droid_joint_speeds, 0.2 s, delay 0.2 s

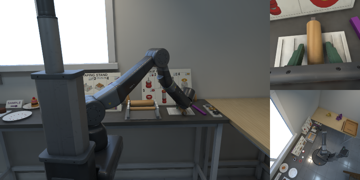R joints 55 67 69 -107 -42 -115, 609 -496 27, 74 6 -67, 7 -100 -1, 50. Torso joints 480. Base. Camera -648 -303 496, 96 12 -26, 12 -99 -2

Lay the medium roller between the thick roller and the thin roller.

[0.00, 0.00, 0.00, -0.01, 0.00, 0.01, 0.91, 0.000, 0.000, 0.000, 0.00]
